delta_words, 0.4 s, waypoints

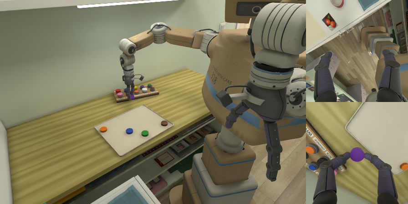R -152 567 1004, 0 100 0, -18 0 -98, 32, tips 0 -24 146, 0 25 146. L 193 291 291, 0 100 0, -17 0 98, 126, tips 0 75 146, 0 -74 147. Base. Camera 661, -2 52 85, 100 3 0

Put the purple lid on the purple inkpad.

R right 31 down 1 away 143 tipaway 0 close 14t500513496i500481493 L right 0
